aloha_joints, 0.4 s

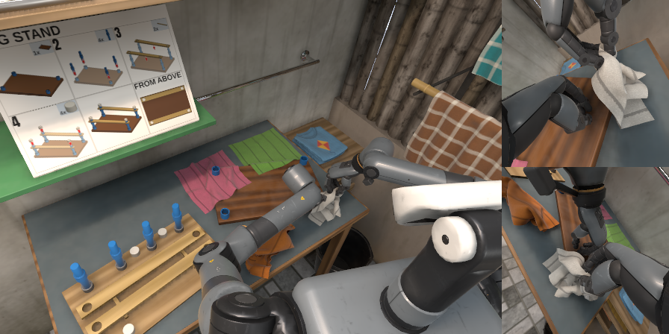R joints 44 73 -56 112 77 -54 0, 550 -219 892, -10 -13 -99, 66 73 -17, 0, tips 19 45 120, 25 60 123, 6 51 127, -13 49 121. L joints 46 12 -58 79 28 -60 29, 589 -121 833, 0 0 -100, -77 64 0, 3, tips 15 -36 122, 24 -54 122, 6 -58 123, -14 -60 121. Torso joints 657. Base. Camera -78 283 1730, 67 -20 -71, -22 -97 7
[0.806, 0.206, -1.007, 1.387, 0.494, -1.039, 0.499, 0.03, 0.015, -0.036, 0.122, 0.024, -0.054, 0.122, 0.006, -0.058, 0.123, -0.014, -0.060, 0.121, 0.773, 1.270, -0.970, 1.957, 1.349, -0.937, -0.009, 0.00, 0.019, 0.045, 0.120, 0.025, 0.060, 0.123, 0.006, 0.051, 0.127, -0.013, 0.049, 0.121, 0.657, 0.000, 0.000, 0.000]

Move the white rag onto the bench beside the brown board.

[0.798, 0.193, -1.021, 1.344, 0.483, -1.000, 0.499, 0.11, 0.018, -0.033, 0.124, 0.024, -0.060, 0.124, 0.006, -0.061, 0.124, -0.014, -0.060, 0.121, 0.778, 1.264, -0.969, 1.941, 1.360, -0.942, -0.020, 0.00, 0.020, 0.062, 0.112, 0.024, 0.049, 0.119, 0.006, 0.039, 0.120, -0.013, 0.049, 0.121, 0.656, 0.000, 0.000, -0.001]
